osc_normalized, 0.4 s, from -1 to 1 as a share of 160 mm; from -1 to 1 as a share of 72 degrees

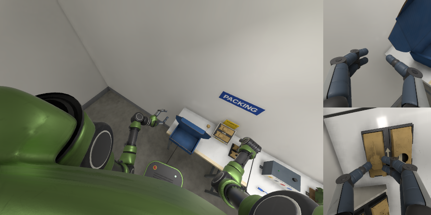R 499 -510 41, -5 -18 -98, -95 32 -1, 21, tips 0 -20 145, 12 18 147, -12 18 147. L 500 140 200, 81 -57 -15, -49 -50 -71, 40, tips 0 29 146, 12 -28 146, -12 -28 146. Base. Camera 98 23 964, 50 19 -84, 35 -94 0

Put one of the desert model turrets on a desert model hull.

[0.008, 0.022, -0.004, 0.000, 0.000, 0.000, 0.90, 0.000, 0.000, 0.000, 0.000, 0.000, 0.000, 0.000, 0.000, 0.000, 0.000, 0.000, 0.000, 0.000, 0.000, 0.000, 0.36, 0.000, 0.000, 0.000, 0.000, 0.000, 0.000, 0.000, 0.000, 0.000, 0.000, 0.000, 0.000]
